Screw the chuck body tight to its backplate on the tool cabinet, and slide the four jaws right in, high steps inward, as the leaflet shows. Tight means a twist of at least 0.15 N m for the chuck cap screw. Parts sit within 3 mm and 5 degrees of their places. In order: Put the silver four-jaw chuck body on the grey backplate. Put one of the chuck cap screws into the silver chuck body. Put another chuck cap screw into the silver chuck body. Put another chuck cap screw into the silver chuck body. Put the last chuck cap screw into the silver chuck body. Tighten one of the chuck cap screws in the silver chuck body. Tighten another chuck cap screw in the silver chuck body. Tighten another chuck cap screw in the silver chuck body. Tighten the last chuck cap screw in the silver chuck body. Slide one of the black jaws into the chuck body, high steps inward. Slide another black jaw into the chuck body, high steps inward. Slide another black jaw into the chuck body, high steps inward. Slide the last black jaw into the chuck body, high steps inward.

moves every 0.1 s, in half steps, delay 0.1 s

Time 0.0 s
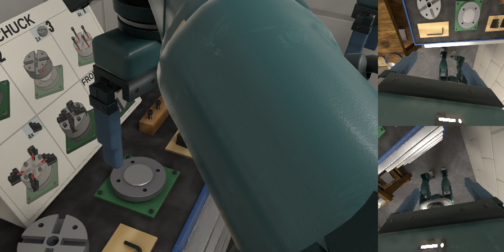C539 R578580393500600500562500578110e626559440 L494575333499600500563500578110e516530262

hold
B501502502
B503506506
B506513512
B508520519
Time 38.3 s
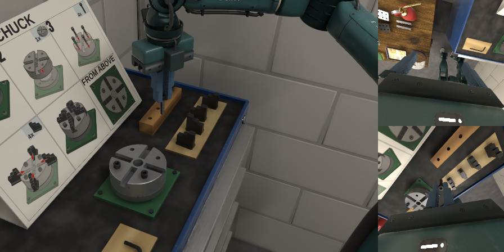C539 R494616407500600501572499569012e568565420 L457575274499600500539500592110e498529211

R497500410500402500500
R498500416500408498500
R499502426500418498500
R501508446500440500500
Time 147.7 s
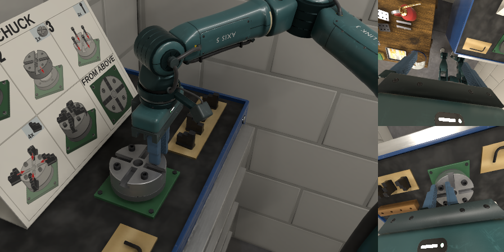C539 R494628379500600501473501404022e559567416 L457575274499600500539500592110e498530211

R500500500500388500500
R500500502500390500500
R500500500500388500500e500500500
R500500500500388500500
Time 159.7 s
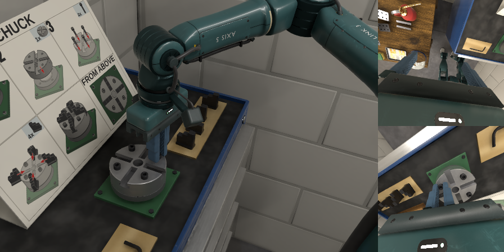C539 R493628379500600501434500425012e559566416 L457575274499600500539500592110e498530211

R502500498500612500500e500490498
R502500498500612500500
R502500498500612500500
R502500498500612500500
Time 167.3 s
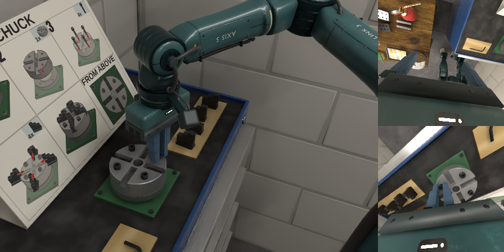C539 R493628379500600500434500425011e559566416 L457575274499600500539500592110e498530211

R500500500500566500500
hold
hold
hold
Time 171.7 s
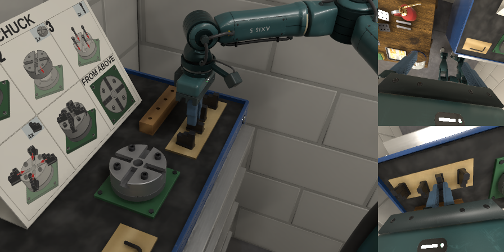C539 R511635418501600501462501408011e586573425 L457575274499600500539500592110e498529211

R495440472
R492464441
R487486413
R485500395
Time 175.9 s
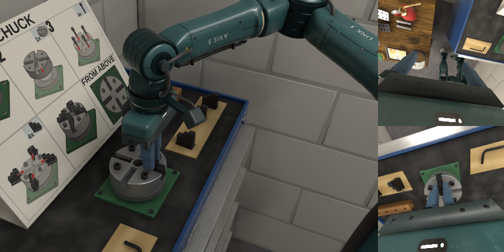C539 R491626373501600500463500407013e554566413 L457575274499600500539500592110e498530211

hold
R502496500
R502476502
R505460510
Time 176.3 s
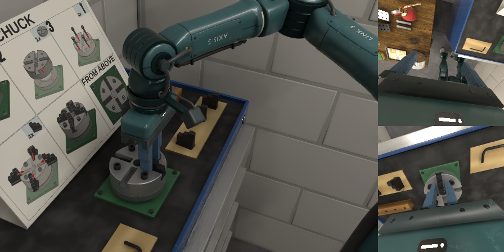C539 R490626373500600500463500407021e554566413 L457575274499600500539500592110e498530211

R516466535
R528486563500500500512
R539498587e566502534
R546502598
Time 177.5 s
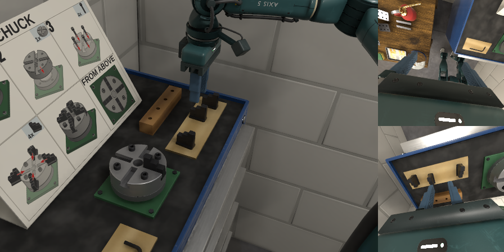C539 R514621423500600500463500407033e589570425 L457575274499600500539500592110e498530211

R538516583e530506501
R528532563
R516540535
R505540514
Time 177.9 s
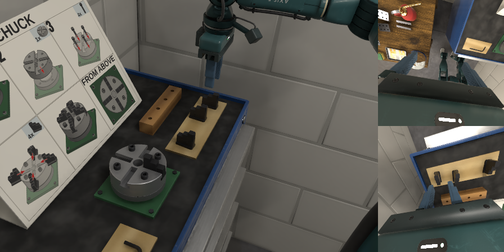C539 R523624441500600500463500407033e596572425 L457575274499600500539500592110e498530211

R500524502
hold
hold
hold
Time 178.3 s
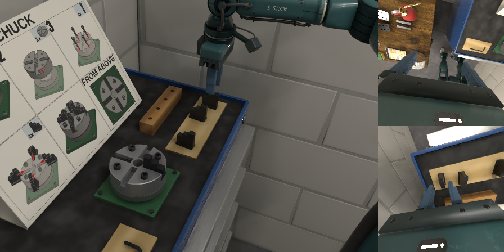C539 R524630443501600500463501407033e597573426 L457575274499600500539500592110e498530211

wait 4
R502514496500504500500
R503530494500506500500
R506536495500506500500
R504530500
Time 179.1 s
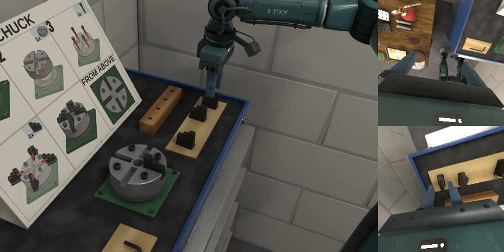C539 R524633442500600501461501408033e597574426 L457575274499600500539500592110e498530211

R500516500
R500506500
hold
R500500500500500500466
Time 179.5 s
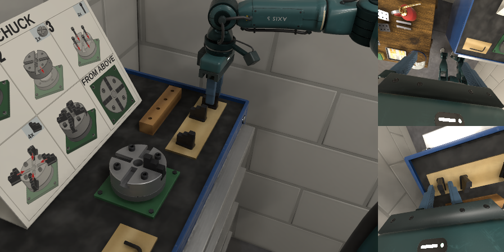C539 R524637442500600501459501409033e597575426 L457575274499600500539500592110e498530211

hold
hold
hold
hold
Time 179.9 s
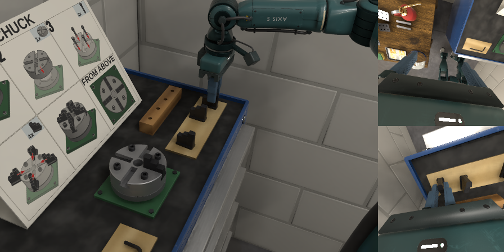C539 R524637442500600501460501409012e597575426 L457575274499600500539500592110e498530211

hold
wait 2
R500472500
R500440500
R500414498500498500500
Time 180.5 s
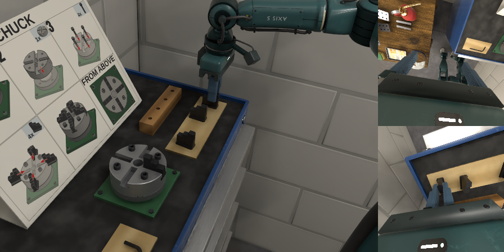C539 R524635442500600501460501409011e597575426 L457575274499600500539500592110e498530211

R497404492500496500500
R485418469500484500500
R470442445500472500500e474472497
R458470424500460500500
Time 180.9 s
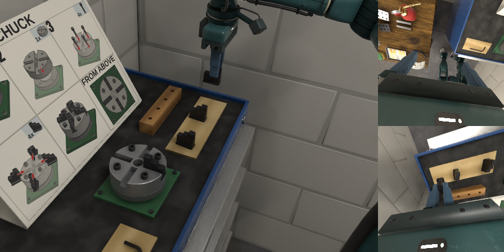C539 R523617439500600500464500407011e596571425 L457575274499600500539500592110e498530211

R451490410500452500500
R450500406500450500500
R450500406500450500500
R450500404498450500500
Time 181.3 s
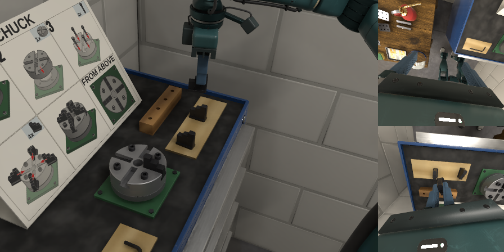C539 R513613422500600501497501400011e587567424 L457575274499600500539500592110e498530212

R448500405498450500500
R448500405500450500500
R450500404500450500500e427484475
R450498406500450500500e429484471
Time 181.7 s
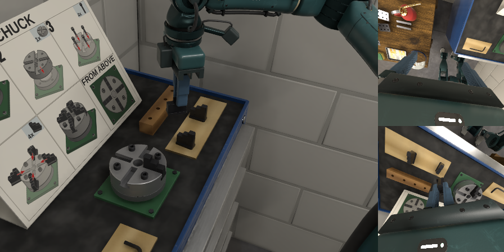C539 R501613401500600500534500406011e573565422 L457575274499600500539500592110e498530212

R450498406500450500500e428490467
R448500405500450500500e428492461
R448500407498450500500e427492455
R450500404498450500500
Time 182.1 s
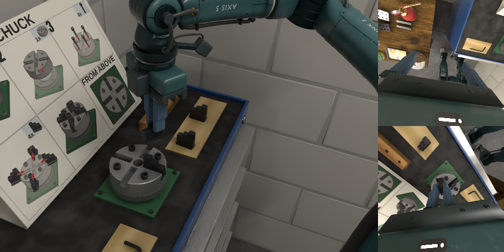C539 R490613381501600501566500425011e557562414 L457575274499600500539500592110e498530211

R453500408500452502500
R456502418500456502500
R465508435500464500500
R480530464498478500500
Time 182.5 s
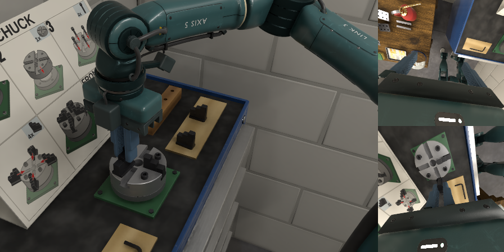C539 R480614362500600501588500453011e542562403 L457575274499600500539500592110e498529211

R493552489498490502500
R500554504
R501540506500500500500
R500522504
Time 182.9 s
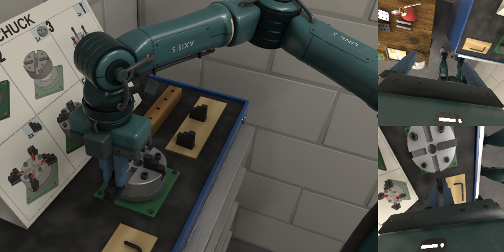C539 R477622357500600500593500463011e539566401 L457575274499600500539500592110e498530211

hold
R502500500
hold
hold
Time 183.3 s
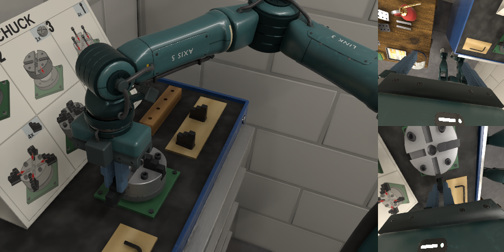C539 R477625358500600500593500463011e539568401 L457575274499600500539500592110e498530211

hold
R501500510
R504500518
R504502516
R503502510
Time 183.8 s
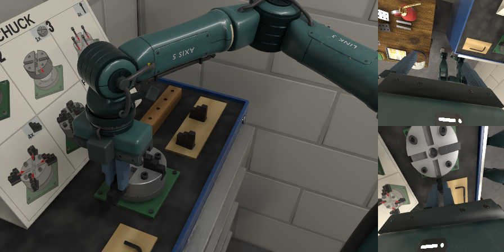C539 R478626360500600500593500462011e539568402 L457575274499600500539500592110e498530211

R500502504
R500504502
R500506502
R502506504
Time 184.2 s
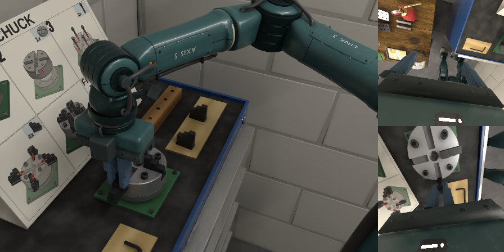C539 R478626360500600500593500463011e540568403 L457575274499600500539500592110e498530211

R503504506
R503504510
hold
hold
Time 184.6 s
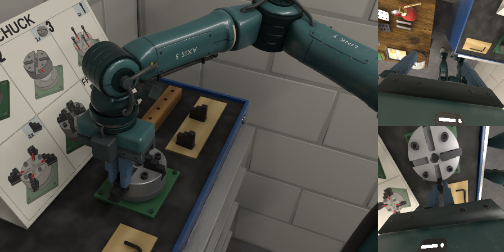C539 R478626361500600500593500463011e541569403 L457575274499600500539500592110e498530211

hold
R503500510
R506498518
R508498523
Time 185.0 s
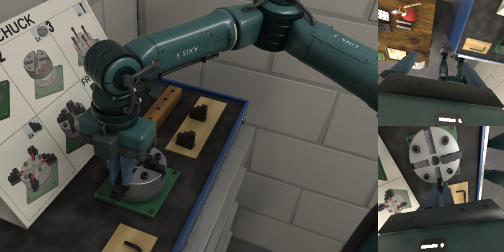C539 R479626363500600500593500462011e541569404 L457575274499600500539500592110e498530211

R508498523
R508498523
R506498521
R506498518
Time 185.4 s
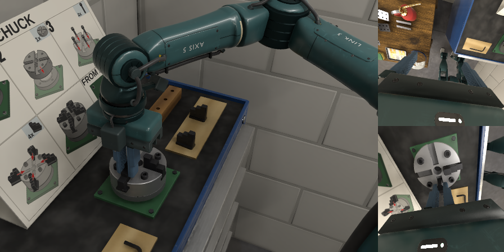C539 R481626368500600500593500462011e544569407 L457575274499600500539500592110e498530211

R503498512
R501500506
R500500504
hold
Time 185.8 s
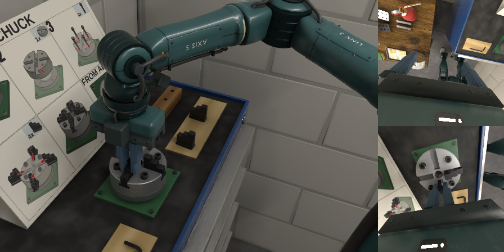C539 R482626369500600500593500463011e546569408 L457575274499600500539500592110e498530211

hold
R500500504502500500514
R500500504502500500510
hold
hold
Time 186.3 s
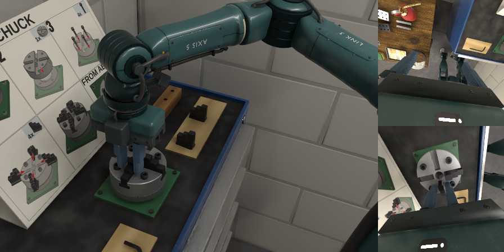C539 R482626370500600500593500463024e546569408 L457575274499600500539500592110e498530211

R500490500500498500500
R502470500
R509462513500484500500e515476507
R523474532500460500500
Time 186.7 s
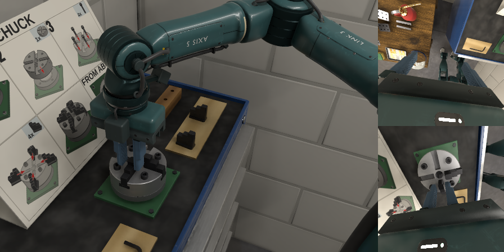C539 R482623370500600500593500463021e546568408 L457575274499600500539500592110e498530211

R539492552500436500512
R551500569500418500500
R558504579500408500500
R560504578500404500500
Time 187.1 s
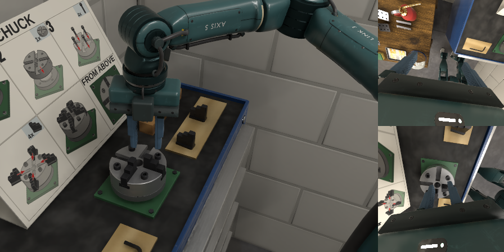C539 R490620380500600501600500506033e556567415 L457575274499600500539500592110e498530211

R558504579500402500500
R556506577502404498500e573508527
R551516567502416498500
R539530552500436500500
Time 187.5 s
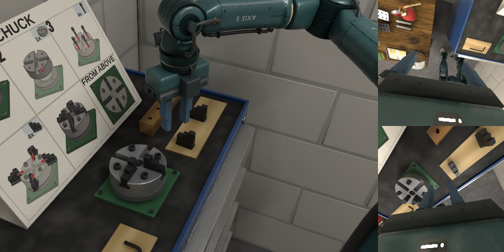C539 R502621397500600500572500570033e573570422 L457575274499600500539500592110e498530211

R523540532500460500500
R510538515
R500528502
R500512500500500500500
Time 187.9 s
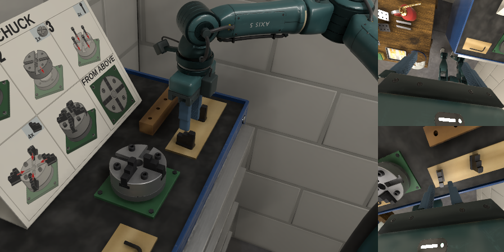C539 R508628405500600500546500589033e581574424 L457575274499600500539500592110e498530211

hold
R500500500
hold
R500508498
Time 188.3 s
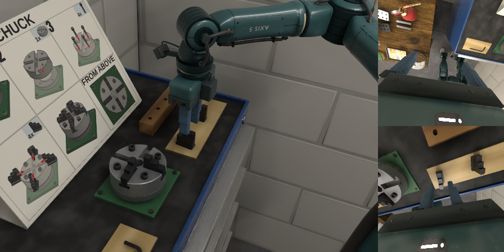C539 R508630405500600500546500589033e581574425 L457575274499600500539500592110e498530211

R500524498
R500532500
R500532500
R500522500
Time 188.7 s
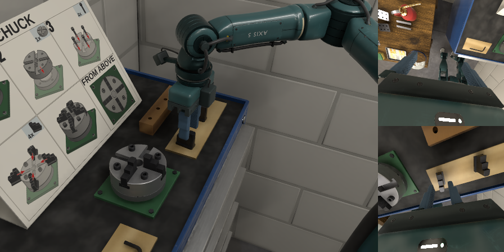C539 R508634404500600500546500589033e581576425 L457575274499600500539500592110e498530211

R500510500502500500500
hold
hold
R500500500500500500466
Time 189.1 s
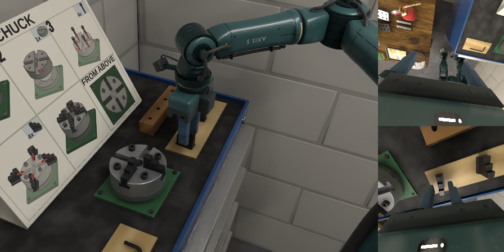C539 R508637404500600501546499589033e580577425 L457575274499600500539500592110e498530211

hold
hold
hold
hold
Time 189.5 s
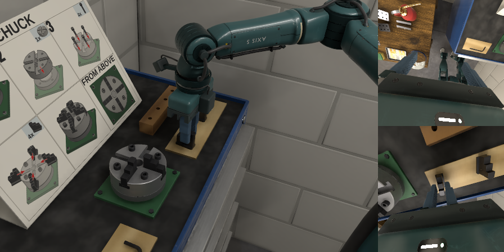C539 R508637404500600501546499589016e580577425 L457575274499600500539500592110e498530211

hold
hold
hold
R500472500
R500440500
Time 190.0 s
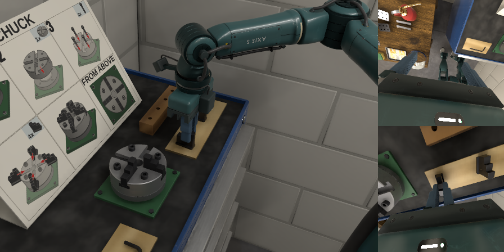C539 R509637404500600501546499589011e580577425 L457575274499600500539500592110e498530211

R494418497
R487416491e483466494
R464438480500498498500
R438466466500496498500
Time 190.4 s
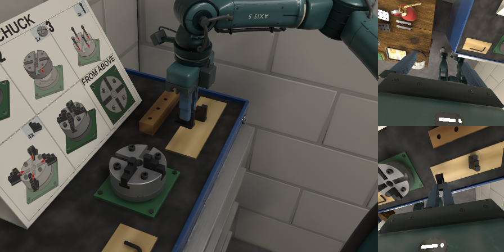C539 R506620403500600501546499589011e579571424 L457575274499600500539500592110e498530211

R415486456500494500500
R407496451500494502500
R404500449500494502500
R405500451500494502500
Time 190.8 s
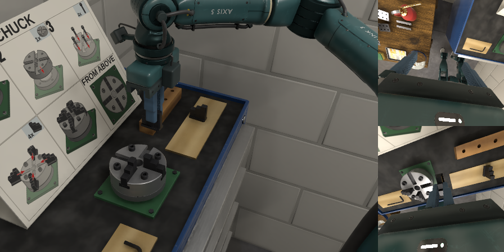C539 R488618394501600501542499591011e562568418 L457575274499600500539500592110e498530211

R407500453500494500500
R415504454500494500500
R438516464500496502500
R464528478
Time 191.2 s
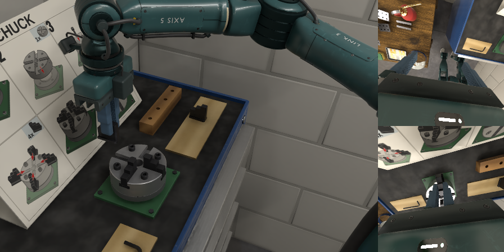C539 R469618384501600501538499592011e543568405 L457575274499600500539500592110e498530211

R487536489500498502500
R501536494
R504524500
hold
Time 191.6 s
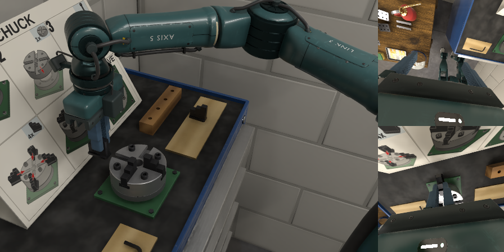C539 R467626382500600501537499593011e539572402 L457575274499600500539500592110e498530211

hold
hold
R508498499498500500500
R514498499
R512500499
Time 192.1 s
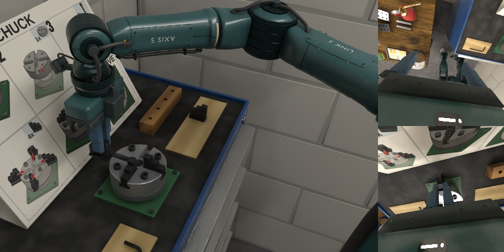C539 R467626382500600500537499593011e540572403 L457575274499600500539500592110e498530211

R508500497500502500500
R504502498
R504504498e500496500
R504506498e498496498
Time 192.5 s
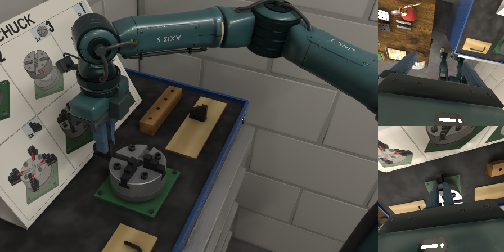C539 R469626382500600500538500593011e541572404 L457575274499600500539500592110e498530211

R504506498
R506504497
R510504497
R508504497
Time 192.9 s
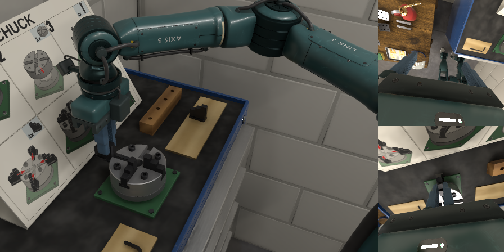C539 R470627382500600500538500593011e541572404 L457575274499600500539500592110e498530211

hold
hold
R508502497
R516500494
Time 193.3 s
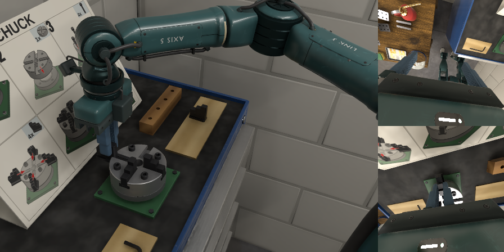C539 R471627381500600500538500593011e542572405 L457575274499600500539500592110e498530211

R521498492
R523498492
R523498492
R521500492
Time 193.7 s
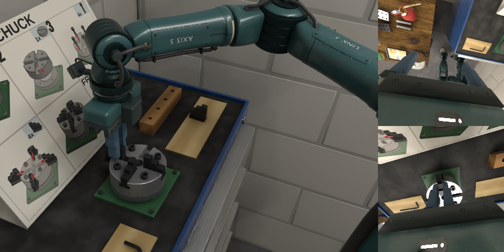C539 R475627379500600500538500593011e544571407 L457575274499600500539500592110e498530212

R517500492
R512500497
R506500497
hold
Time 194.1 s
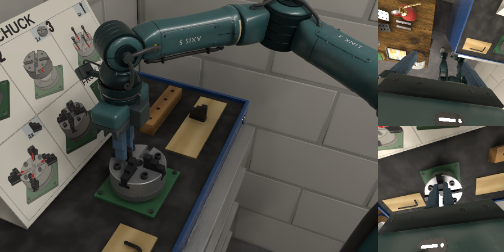C539 R478627378499600500538500593011e547571409 L457575274499600500539500592110e498530212

hold
R504500498500500498515
R504500498500500498510
hold
hold
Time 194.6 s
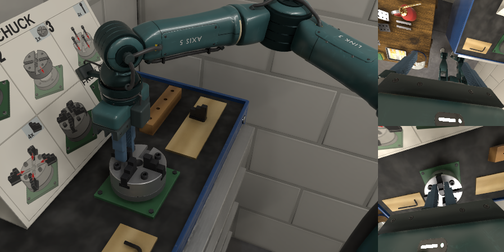C539 R478627378500600500538500593021e547571409 L457575274499600500539500592110e498530212

R500498502
R502478502
R507458507
R521464530
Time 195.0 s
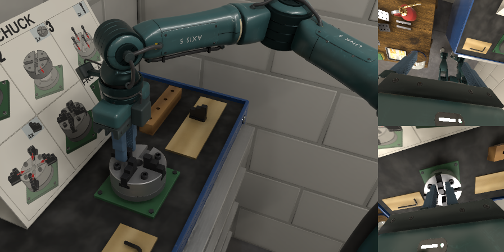C539 R479625378500600500538500593021e547570409 L457575274499600500539500592110e498530212

R538484555500500500512
R552498573
R561502586
R565504590
